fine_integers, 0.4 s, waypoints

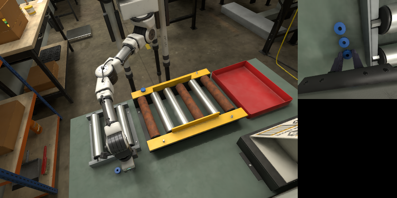R 843 -280 22, 0 0 -100, -100 -2 0, 27. Base. Camera 1137 -170 768, -65 8 -76, 28 95 -15
84285,-28039,2245,22372,-22028,66,2670,0,0,0

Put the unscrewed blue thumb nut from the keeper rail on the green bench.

84283,-28040,1545,22400,-22025,71,4169,-3,0,-1
